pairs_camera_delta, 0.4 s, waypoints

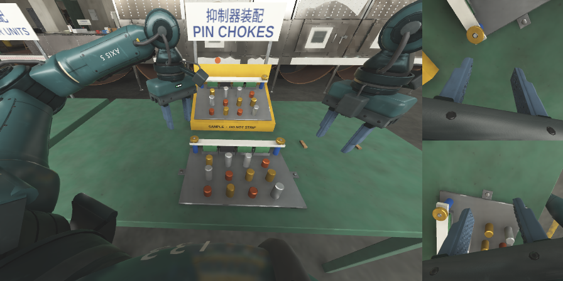R 294 -3 336, 1 76 65, 39 59 -70, 51. L -94 -59 412, 0 76 65, -70 46 -55, 50. Base. Head 23 40. Camera 1217, 0 -76 -64

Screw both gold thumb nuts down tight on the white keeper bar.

R: position x=+60 y=+36 z=-74 rotation rx=-0.6 ry=-10.4 rz=-8.7 grip=+9 | L: position x=-30 y=-17 z=-27 rotation rx=+0.0 ry=-12.3 rz=-10.5 | base forward=+0 left=+0 turn_left=+0.0
